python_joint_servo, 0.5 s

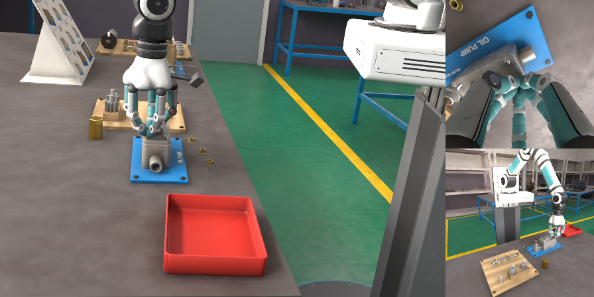R joints -22 45 100 0 35 0, 566 203 93, 1 0 -100, 92 38 0, 5, tips 0 -12 146, 10 -4 146, 5 7 144, -7 7 144, -10 -5 145. Torso joints 715. Camera 346 1198 441, 6 -94 -35, -99 -10 9
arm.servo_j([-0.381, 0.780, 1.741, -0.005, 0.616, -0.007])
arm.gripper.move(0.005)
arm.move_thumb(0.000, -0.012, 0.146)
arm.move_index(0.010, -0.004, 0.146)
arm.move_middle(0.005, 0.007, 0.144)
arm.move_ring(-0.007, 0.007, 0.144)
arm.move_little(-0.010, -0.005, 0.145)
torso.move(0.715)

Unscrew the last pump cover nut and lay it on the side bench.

arm.servo_j([-0.381, 0.788, 1.738, -0.001, 0.611, -1.045])
arm.gripper.move(0.000)
arm.move_thumb(0.000, -0.009, 0.145)
arm.move_index(0.004, -0.002, 0.142)
arm.move_middle(0.003, 0.004, 0.142)
arm.move_ring(-0.003, 0.005, 0.143)
arm.move_little(-0.005, -0.002, 0.142)
